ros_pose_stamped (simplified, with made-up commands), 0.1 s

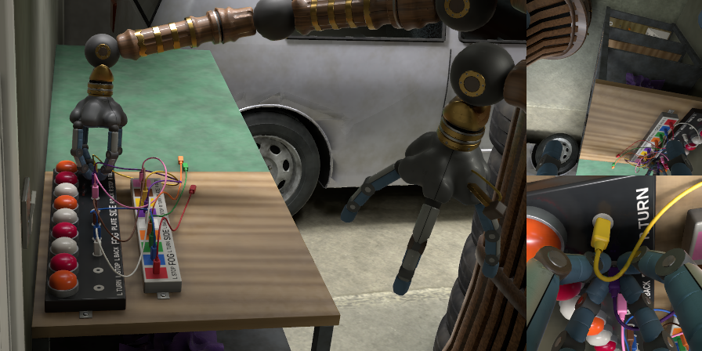R 843 -440 59, 5 27 -96, -58 79 20, 18, tips 0 -18 179, 17 1 179, 0 20 180, -20 1 180. L 394 367 322, 5 -20 -98, 53 83 -15, 195, tips 0 110 179, 110 0 179, 0 -110 179, -110 0 179. Base. Camera 892 1336 885, -23 -88 -42, -97 21 10
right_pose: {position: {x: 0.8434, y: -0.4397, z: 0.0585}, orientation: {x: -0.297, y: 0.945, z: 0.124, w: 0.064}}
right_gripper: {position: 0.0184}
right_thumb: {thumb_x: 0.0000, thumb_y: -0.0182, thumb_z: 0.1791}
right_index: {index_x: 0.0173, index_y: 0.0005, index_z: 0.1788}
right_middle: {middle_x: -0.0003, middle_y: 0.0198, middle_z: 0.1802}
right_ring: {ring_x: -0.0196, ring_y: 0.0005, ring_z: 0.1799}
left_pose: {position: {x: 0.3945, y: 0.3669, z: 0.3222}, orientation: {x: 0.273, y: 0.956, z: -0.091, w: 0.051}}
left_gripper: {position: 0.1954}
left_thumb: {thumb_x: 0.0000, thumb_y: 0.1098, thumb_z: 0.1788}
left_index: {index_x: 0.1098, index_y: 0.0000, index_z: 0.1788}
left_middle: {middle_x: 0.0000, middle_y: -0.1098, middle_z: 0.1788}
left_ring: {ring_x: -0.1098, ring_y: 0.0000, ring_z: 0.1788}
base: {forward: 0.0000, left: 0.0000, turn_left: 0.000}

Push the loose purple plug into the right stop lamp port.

right_pose: {position: {x: 0.8437, y: -0.4386, z: 0.0602}, orientation: {x: -0.299, y: 0.951, z: 0.062, w: 0.035}}
right_gripper: {position: 0.0032}
right_thumb: {thumb_x: 0.0000, thumb_y: -0.0187, thumb_z: 0.1792}
right_index: {index_x: 0.0168, index_y: -0.0001, index_z: 0.1791}
right_middle: {middle_x: -0.0103, middle_y: 0.0018, middle_z: 0.1692}
right_ring: {ring_x: -0.0006, ring_y: 0.0105, ring_z: 0.1689}
left_pose: {position: {x: 0.3947, y: 0.3671, z: 0.3222}, orientation: {x: 0.273, y: 0.956, z: -0.091, w: 0.051}}
base: {forward: 0.0002, left: 0.0000, turn_left: 0.000}
